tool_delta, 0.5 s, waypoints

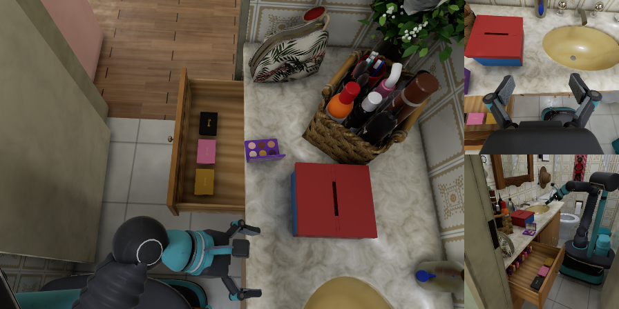R 71 629 30, 79 61 -8, -2 -9 -100, 96. Camera 1062, 4 93 36, 100 -4 0

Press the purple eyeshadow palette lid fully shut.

R499474507502500500460
